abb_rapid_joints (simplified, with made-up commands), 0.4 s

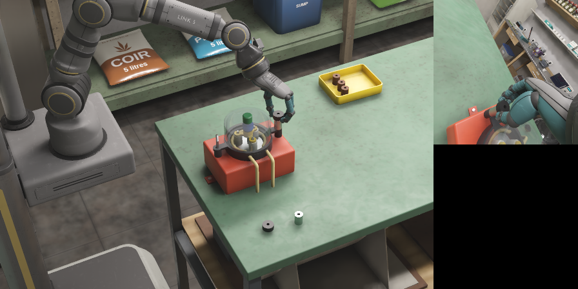R joints 29 17 -1 94 -28 39 47, 483 -287 132, 0 0 -100, 50 -86 0, 16, tips 9 24 104, 20 52 105, 5 54 105. Torso joints 498. Base. Camera -146 -1448 1173, 29 70 -65, 91 -41 -5
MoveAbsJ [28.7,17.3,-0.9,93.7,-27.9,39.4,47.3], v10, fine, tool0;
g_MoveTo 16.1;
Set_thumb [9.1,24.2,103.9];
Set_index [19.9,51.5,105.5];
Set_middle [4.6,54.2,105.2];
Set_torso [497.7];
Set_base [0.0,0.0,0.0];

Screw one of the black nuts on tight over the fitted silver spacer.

MoveAbsJ [20.6,21.6,-6.2,87.7,-34.5,52.2,70.8], v100, fine, tool0;
g_MoveTo 0.4;
Set_thumb [17.6,51.3,92.8];
Set_index [17.4,37.5,100.3];
Set_middle [4.3,41.1,99.6];
